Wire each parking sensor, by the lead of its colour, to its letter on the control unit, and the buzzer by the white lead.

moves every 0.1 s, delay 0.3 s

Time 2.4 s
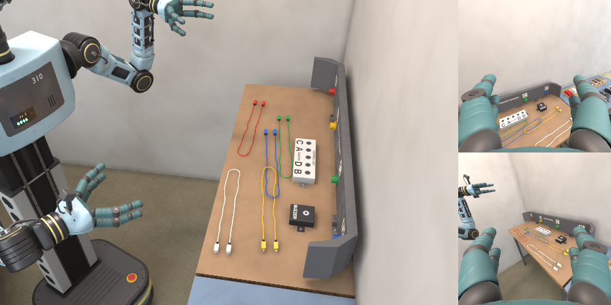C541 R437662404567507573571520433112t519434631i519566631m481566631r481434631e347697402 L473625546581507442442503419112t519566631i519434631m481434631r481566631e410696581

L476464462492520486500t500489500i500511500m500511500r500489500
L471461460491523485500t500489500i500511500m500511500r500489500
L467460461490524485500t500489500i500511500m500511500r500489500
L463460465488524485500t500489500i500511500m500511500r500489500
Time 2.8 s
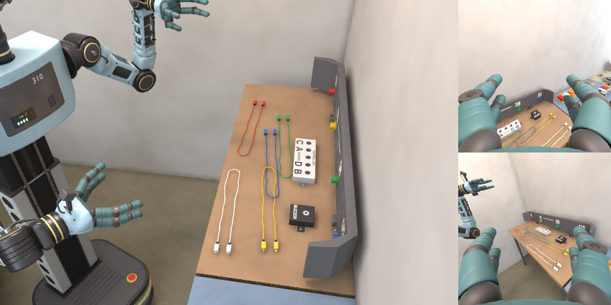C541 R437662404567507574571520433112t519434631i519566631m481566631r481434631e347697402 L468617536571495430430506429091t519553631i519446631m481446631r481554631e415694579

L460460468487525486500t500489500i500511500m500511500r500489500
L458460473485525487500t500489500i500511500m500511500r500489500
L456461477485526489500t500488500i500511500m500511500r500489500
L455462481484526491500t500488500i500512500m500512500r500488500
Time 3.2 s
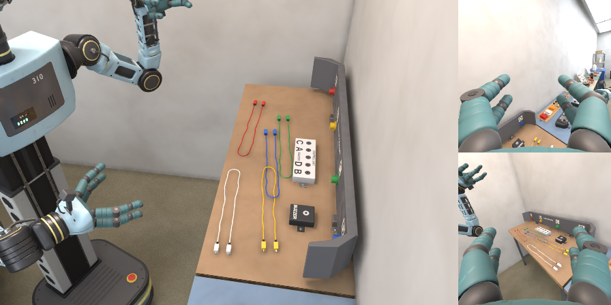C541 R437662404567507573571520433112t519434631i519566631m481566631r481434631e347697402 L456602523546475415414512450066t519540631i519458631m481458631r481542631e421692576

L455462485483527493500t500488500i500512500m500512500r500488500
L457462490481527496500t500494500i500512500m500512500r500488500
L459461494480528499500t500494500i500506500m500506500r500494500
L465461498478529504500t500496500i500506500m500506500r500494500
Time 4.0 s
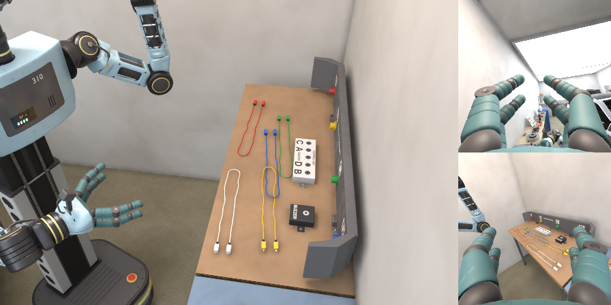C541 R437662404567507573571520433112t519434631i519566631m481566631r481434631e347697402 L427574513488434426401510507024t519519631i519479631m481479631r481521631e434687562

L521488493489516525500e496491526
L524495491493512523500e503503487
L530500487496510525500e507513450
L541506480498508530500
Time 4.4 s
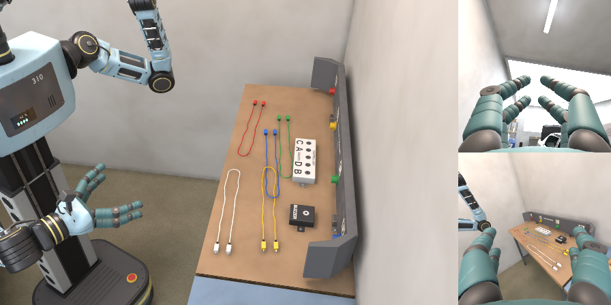C541 R437662404567507574571520433112t519434631i519566631m481566631r481434631e347698402 L431565512493417445407486534019t519518630i519483631m481483631r481517631e435683566

L548515473500506534500
L549524471502503534500
L546531472504502532500
L542537473507500530500
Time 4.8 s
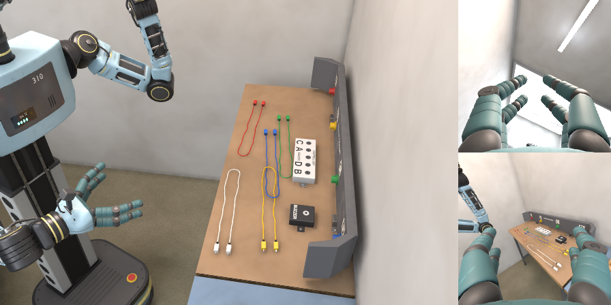C541 R437662404567507573571520433112t519434631i519566631m481566631r481434631e347697402 L445567506515416448421458544022t519519631i519482631m481482631r481519631e437688546

L539542474509499529500
L536546475510498528500
L533550475511498527500
L529552477512498525500
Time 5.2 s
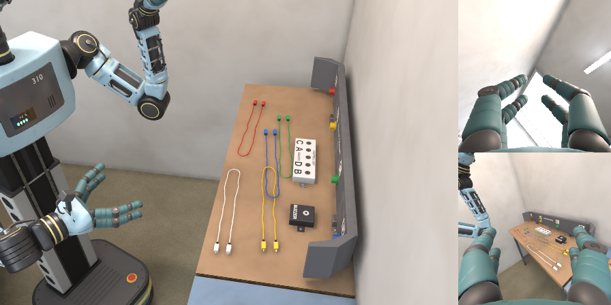C541 R437662404567507574571520433112t519434631i519566631m481566631r481434631e346698402 L460577497540427444439433543022t519519631i519481631m481481631r481519631e433692534

L525554479513498524500
L521556482514498523500
L518559484515497523500
L514560487516497522500
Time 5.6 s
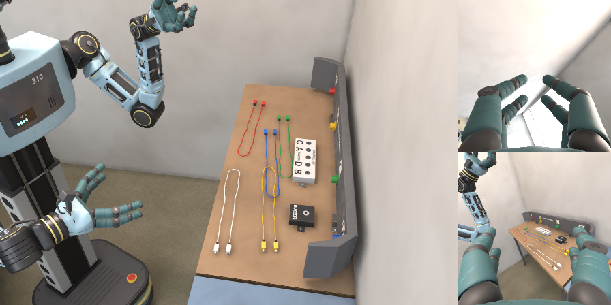C541 R437662404567507574571520433112t519434631i519566631m481566631r481434631e347698402 L474598488563454437466411531022t519519631i519481631m481481631r481519631e427698529

L511561490516497522500
L507562492517498521500
L504563494517498521500
L501563497517498520500
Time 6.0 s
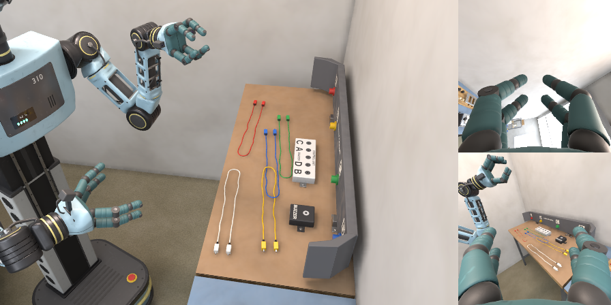C541 R437662404567507574571520433112t519434631i519566631m481566631r481434631e346698402 L480620482573485434492401513022t519519631i519481631m481481631r481519631e423702532

L498563500518498520500
L495562503519498520500e502501532
L491562505519499520500e508494547
L488562509519499519500e512487556
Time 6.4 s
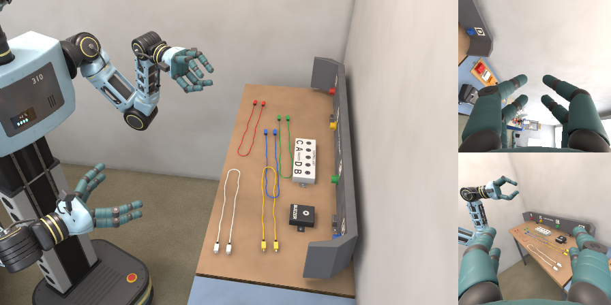C541 R437662404567507574571520433112t519434631i519566631m481566631r481434631e347698402 L481643481575517436516402493022t519519631i519481631m481481631r481519631e419705537

L485561513520500519500e511482556
L482559515520500519500e512477553
L479557518521500519500e511471550
L476556520521500519500e511469545
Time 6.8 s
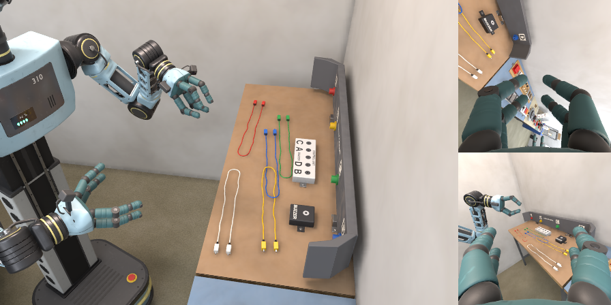C541 R437662404567507574571520433112t519434631i519566631m481566631r481434631e347698402 L478666483568548445539412472022t519519631i519481631m481481631r481519631e421702555

L474553524521501519500e509469538
L471551526522502520500e507472531
L471545527521502519500e507472525
L475536523517502516500e505478517
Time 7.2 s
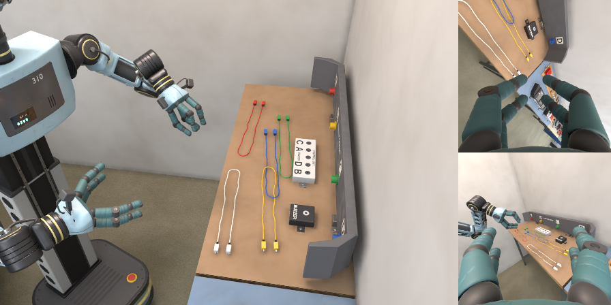C541 R437662404567507574571520433112t519434631i519566631m481566631r481434631e347698402 L469687490554574460557433453022t519519631i519481631m481481631r481519631e424692572

L481524517512501511500
L489513510507501506500
L495504504
hold
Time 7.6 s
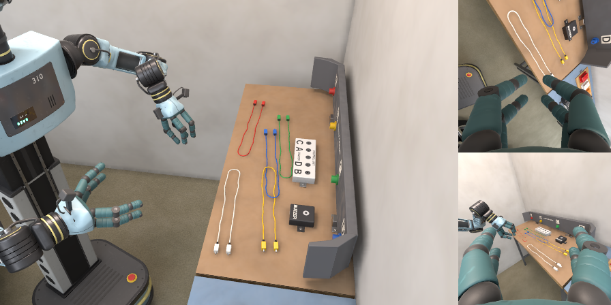C541 R437662404567507574571520433112t519434631i519566631m481566631r481434631e347697402 L460702499537590477567457440022t519519631i519481631m481481631r481519631e425684579

hold
hold
hold
L498499500
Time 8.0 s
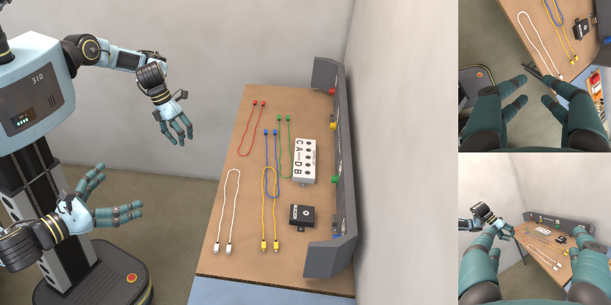C541 R437662404567507574571520433112t519434631i519566631m481566631r481434631e347697402 L459703499535591479568460438022t519519631i519481631m481481631r481519631e425684580

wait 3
B501501502
B505504508
B511510517
B518516527
B524522536
B529527545
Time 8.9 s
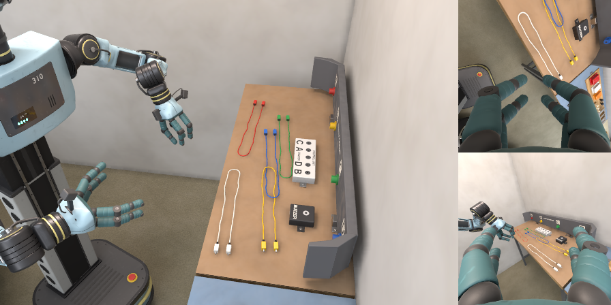C541 R439662406566507575572520434112t519434631i519566631m481566631r481434631e352697403 L460702501536591480569460439022t519519631i519481631m481481631r481519631e427684582

B534532553
B538536560
L498499502 B542539566
B545543571
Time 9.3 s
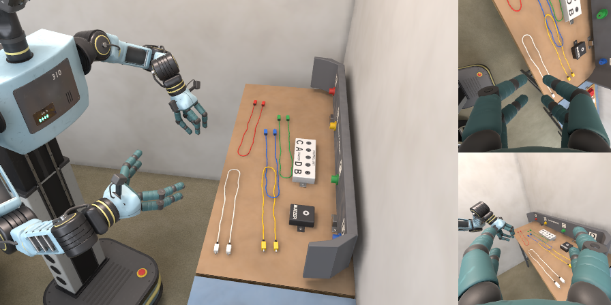C541 R466662422557507582580520443112t519434631i519566631m481566631r481434631e381697410 L475703519538591484575460448022t519519631i519481631m481481631r481519631e431684597

B547546575
B548548578
B550549579
B550549580
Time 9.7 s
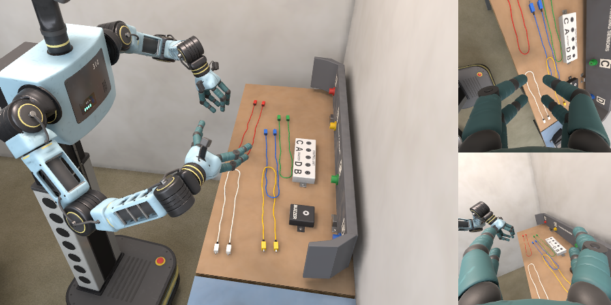C541 R504662456539507592590520461112t519434631i519566631m481566631r481434631e425697428 L493703553540591492584460465022t519519631i519481631m481481631r481519631e435684622

B549548580
B548547578
B547546574
B544543570
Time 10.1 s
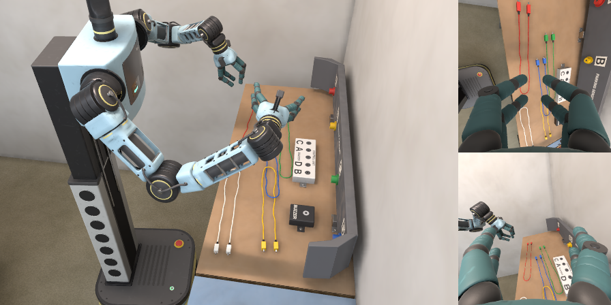C541 R535662500519507598596520480112t519434631i519566631m481566631r481434631e459697451 L504703593541591501590460483022t519519631i519481631m481481631r481519631e433684643

B541539565
B538535559
B533531552
B528526544
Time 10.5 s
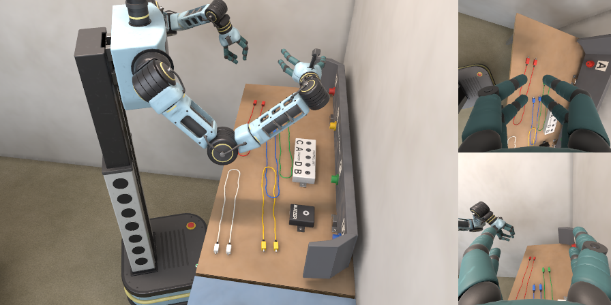C541 R559662559493507600598520505112t519434631i519566631m481566631r481434631e501698497 L506703641539591511591460506022t519519631i519481631m481481631r481519631e423684674

B523521535
B517515526
B511509517
B505504507
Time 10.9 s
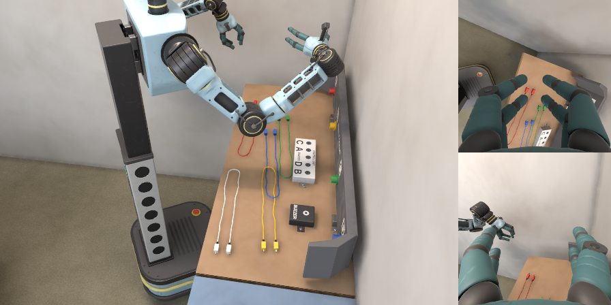C541 R566662597478507597596520520112t519434631i519566631m481566631r481434631e517698523 L501703669537591517589460520022t519519631i519481631m481481631r481519631e415684689

hold
hold
hold
hold
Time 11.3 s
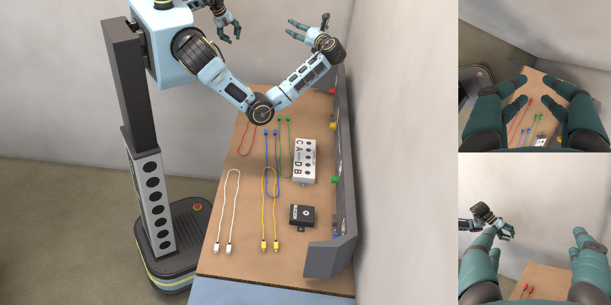C541 R567662607474507596595520524112t519434631i519566631m481566631r481434631e520698529 L499703677537591518588460524022t519519631i519481631m481481631r481519631e413684692

hold
hold
hold
hold
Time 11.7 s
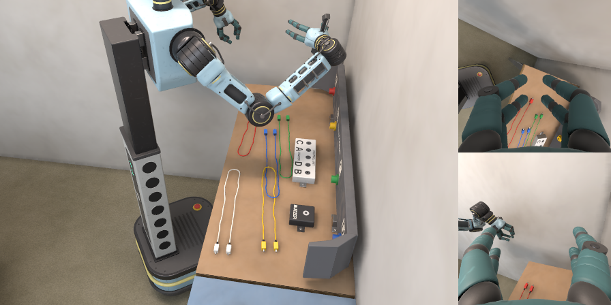C541 R567662606474507596595520524112t519434631i519566631m481566631r481434631e520697530 L499703676537591518588460524022t519519631i519481631m481481631r481519631e413684692

R492499495t500504500i500496500m500496500r500504500
R486500493t500512500i500488500m500488500r500512500
R481500491
R481499490t500511500i500489500m500489500r500511500
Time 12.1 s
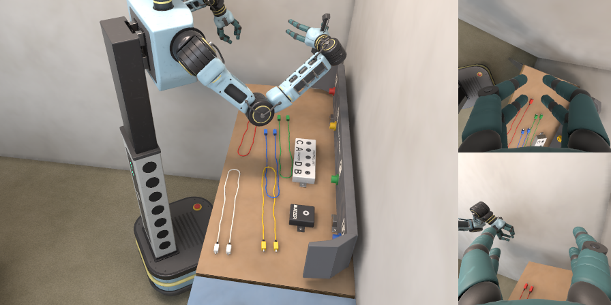C541 R567662606474507596595520524112t519434631i519566631m481566631r481434631e520698529 L499703677537591518588460524022t519519631i519481631m481481631r481519631e413684692

R487499492t500511499i500490499m500490499r500510499
Rt500511500i500489500m500489500r500511500
Rt500511500i500489500m500489500r500511500
R499500500t500512500i500488500m500488500r500512500
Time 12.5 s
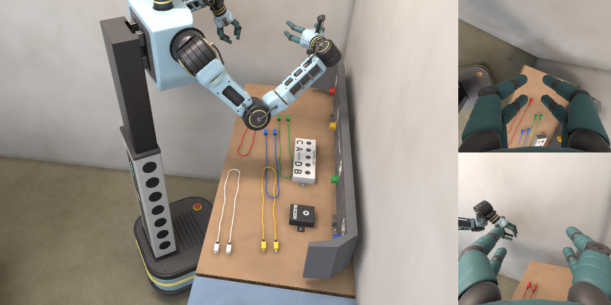C541 R561662604475507597595520523090t519447631i519553631m481553631r481447631e516701526 L499703677537591518588460524022t519519631i519481631m481481631r481519631e413684692

Rt500512500i500489500m500489500r500511500
Rt500512500i500489500m500489500r500511500
Rt500512500i500488500m500488500r500512500
R498499498t500512500i500488500m500488500r500512500
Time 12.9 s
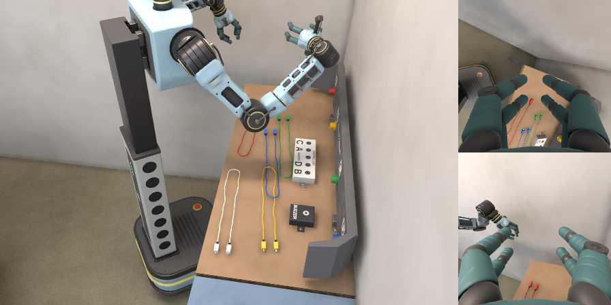C541 R561662603475507596595520524063t519462631i519541631m481541631r481459631e516701526 L499703677537591518588460524022t519519631i519481631m481481631r481519631e413684692

R497499498t500508500i500488500m500488500r500512500
R498499498t500505500i500493500m500493500r500507500
Rt500504500i500494500m500494500r500506500
Rt500505499i500493498m500493498r500507498
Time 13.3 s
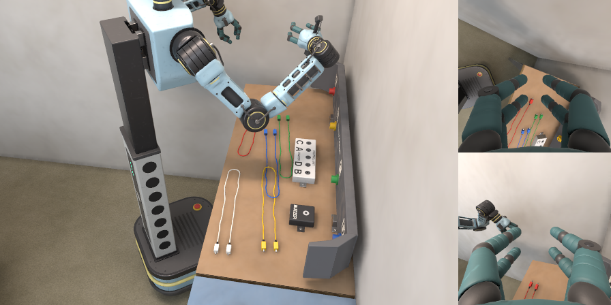C541 R560662603475507596595520524036t519476631i519528631m481528631r481472631e516701526 L499703677537591518588460524022t519519631i519481631m481481631r481519631e413684692

Rt500516494i500477491m500477491r500523491
Rt500501500i500498500m500498500r500502500
R499498499t500496501
R498495500502500501500t500492503
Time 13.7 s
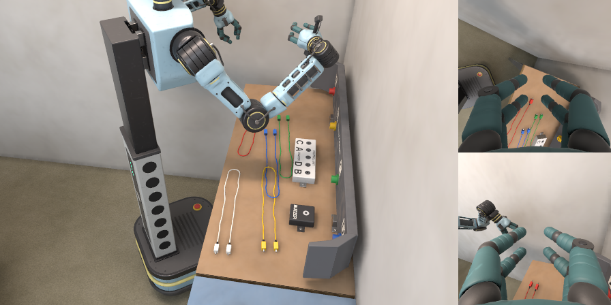C541 R560662603475507596595520524021t519482631i519519631m481519631r481481631e516701526 L499703677537591518588460524022t519519631i519481631m481481631r481519631e413684692

R497489503505501503500e500500498
R496482505509502505500e500500494
R496474507513502508500e500499489
R496467508517502512500e500498486
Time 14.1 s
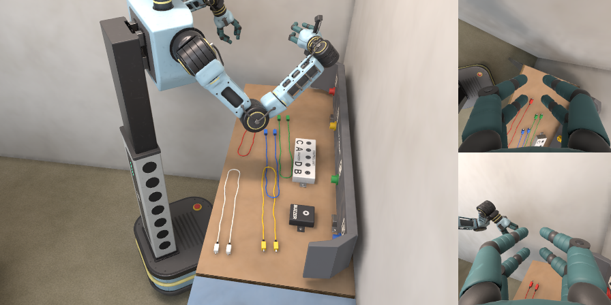C541 R560661603475506597595520524020t519482631i519517631m481517631r481483631e516701526 L499703677537591518588460524022t519519631i519481631m481481631r481519631e413684692

R497461507520503517500e500498484
R500459506523504524500e499498481
R505461504524504531500e498498479
R513468502523505538500e498497476
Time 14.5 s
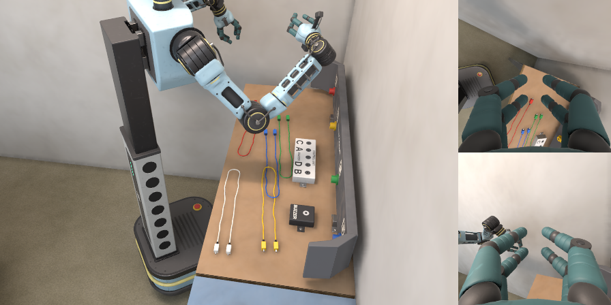C541 R559651606477488597593527525021t519481631i519519631m481519631r481481631e516701521 L499703677537591518588460524022t519519631i519481631m481481631r481519631e413684692

R522481500521506545500e497496475
R532499499518508553500e497495473
R541523500513510560500e496494473
R545551500507513565500e496492474
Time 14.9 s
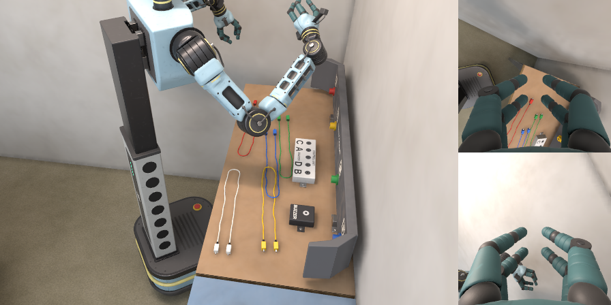C541 R562637608493456590578553532021t519481631i519519631m481519631r481481631e516699513 L499703677537591518588460524022t519519631i519481631m481481631r481519631e413684692

R544578500501515568500e497491476
R536601499495517571500e499491481
R522617497490519571500
R505624495485519569500
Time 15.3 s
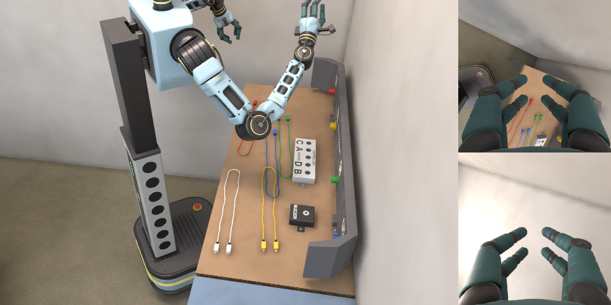C541 R577646608538456581529589535021t519481631i519519631m481519631r481481631e514697504 L499703677537591518588460524022t519519631i519481631m481481631r481519631e413684692

R487622493481518564500
R470610492478516559500
R458594490476513553500e513496515
R450576489475510546500e514495517
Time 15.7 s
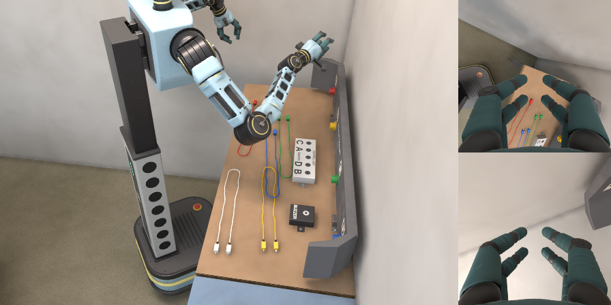C541 R586682608569505573465590527021t519481631i519519631m481519631r481481631e514695501 L499703677537591518588460524022t519519631i519481631m481481631r481519631e414684692

R449559486476507539500e514495518
R451544485477505532500e512496517
R458531485480503526500e510497516
R466520487484502519500e508497513
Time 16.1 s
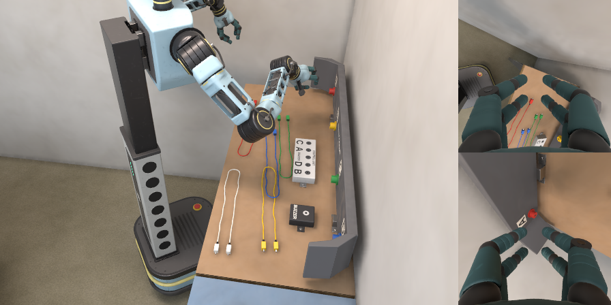C541 R571722603552571548416551516021t519481631i519519631m481519631r481481631e519694506 L499703677537591518588460524022t519519631i519481631m481481631r481519631e414684692

R477512490488501513500
R487505494493500507500
hold
R498500499499500501500
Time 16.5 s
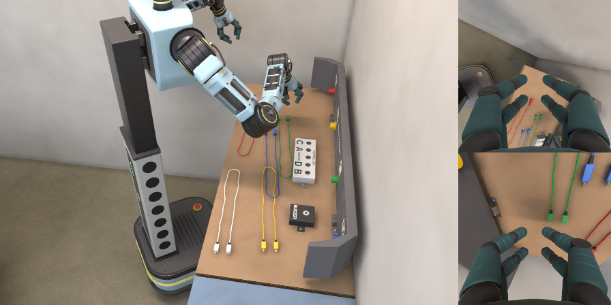C541 R556734598529592527404528510021t519481631i519519631m481519631r481481631e521693509 L499703677537591518588460524022t519519631i519481631m481481631r481519631e414684692

hold
hold
hold
hold
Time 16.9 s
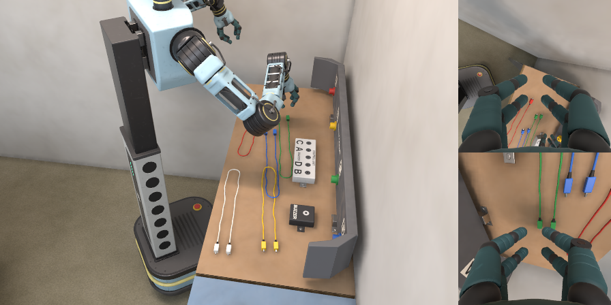C541 R554735597525594523403524509021t519481631i519519631m481519631r481481631e522693510 L499703677537591518588460524022t519519631i519481631m481481631r481519631e413684692

hold
R500499499
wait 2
R499509499
R499520499
R499531499
R499535498
R500529499
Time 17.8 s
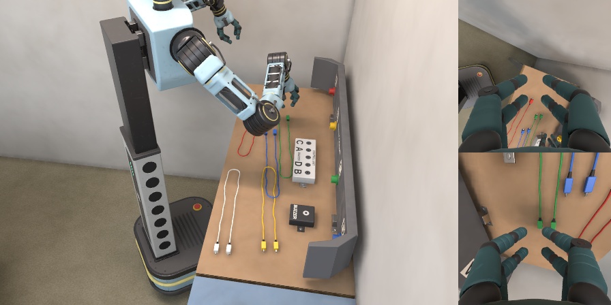C541 R554736597525594523403524509021t519481631i519519631m481519631r481481631e521693510 L499703677537591518588460524022t519519631i519481631m481481631r481519631e413684692

R500521500
R500511500
hold
hold
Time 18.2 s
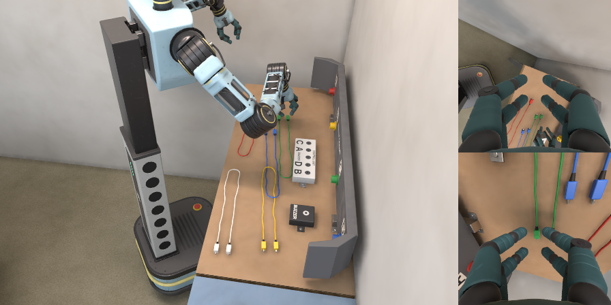C541 R554748597525594522403524509021t519481631i519519631m481519631r481481631e519696511 L499703677537591518588460524022t519519631i519481631m481481631r481519631e413684692

hold
R500499500497500504500
R501500501494500508500
R504503503490500512500
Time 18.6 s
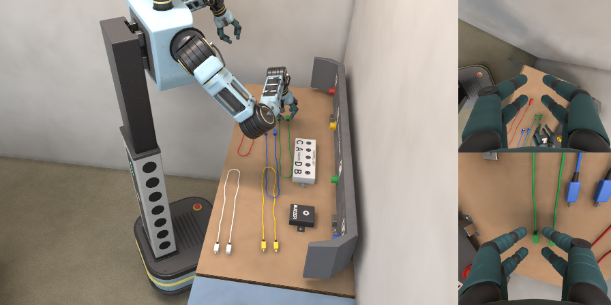C541 R555750597525594523403524509021t519481631i519519631m481519631r481481631e519696511 L499703677537591518588460524022t519519631i519481631m481481631r481519631e413684692

R506507506487500515500
R507512507486499515500
R507516507488499514500
R505519505492500509500
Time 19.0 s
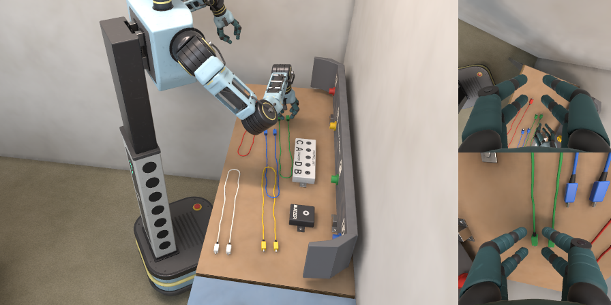C541 R556751598513598512401512507021t519481631i519519631m481519631r481481631e522695519 L499703677537591518588460524022t519519631i519481631m481481631r481519631e414684692

R503519503496500505500
R500516501
R500511499
R500506499
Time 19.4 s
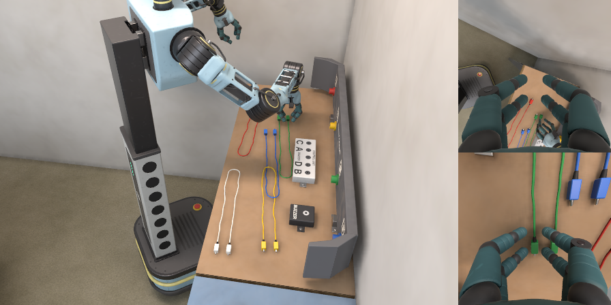C541 R558758600499600500400499506021t519481631i519519631m481519631r481481631e523694531 L499703677537591518588460524022t519519631i519481631m481481631r481519631e413684692

hold
hold
hold
R499500499t500505500i500495500m500495500r500505500
